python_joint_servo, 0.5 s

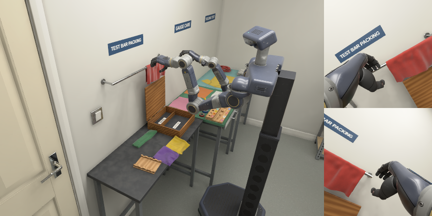R joints 31 46 -34 113 10 -51 23, 610 -180 1332, 86 15 -48, 49 0 87, 41, tips 15 19 124, 21 75 125, 4 75 126, -13 75 122, -27 77 109. L joints -11 65 12 99 -1 -88 -4, 625 153 1358, 61 -16 -77, -78 0 -62, 41, tips 14 -19 124, 21 -75 125, 4 -75 125, -13 -75 122, -27 -77 109. Torso joints 681. Base. Camera -114 1362 1831, 44 -76 -48, -86 -51 1
right.servo_j([0.543, 0.799, -0.599, 1.975, 0.179, -0.896, 0.406])
right.gripper.move(0.041)
right.move_thumb(0.015, 0.019, 0.124)
right.move_index(0.021, 0.075, 0.125)
right.move_middle(0.004, 0.075, 0.126)
right.move_ring(-0.013, 0.075, 0.122)
right.move_little(-0.027, 0.077, 0.109)
left.servo_j([-0.200, 1.139, 0.210, 1.735, -0.022, -1.537, -0.063])
left.gripper.move(0.041)
left.move_thumb(0.014, -0.019, 0.124)
left.move_index(0.021, -0.075, 0.125)
left.move_middle(0.004, -0.075, 0.125)
left.move_ring(-0.013, -0.075, 0.122)
left.move_little(-0.027, -0.077, 0.109)
torso.move(0.681)
base.move(0.000, 0.000, 0.000)

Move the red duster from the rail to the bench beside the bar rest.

right.servo_j([0.320, 1.015, -0.568, 1.777, 0.074, -1.017, 0.524])
right.move_little(-0.028, 0.077, 0.109)
left.servo_j([-0.239, 1.363, 0.145, 1.360, -0.130, -1.504, 0.043])
left.move_index(0.021, -0.074, 0.125)
left.move_ring(-0.013, -0.074, 0.122)
